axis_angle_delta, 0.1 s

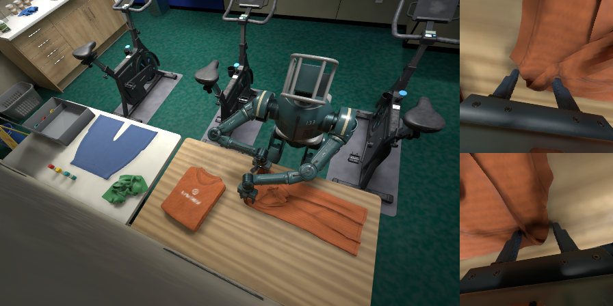R 279 -136 818, 0 0 -100, -10 -100 0, 61. L 493 -153 822, 17 -2 -98, 8 100 0, 65. Base. Camera 869 80 2079, -43 -32 -85, -41 90 -13

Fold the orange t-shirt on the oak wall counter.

right position: 0.0 0.0 -0.2; rotation: -0.96 0.24 0.13 0.1
left position: 0.0 0.0 -0.3
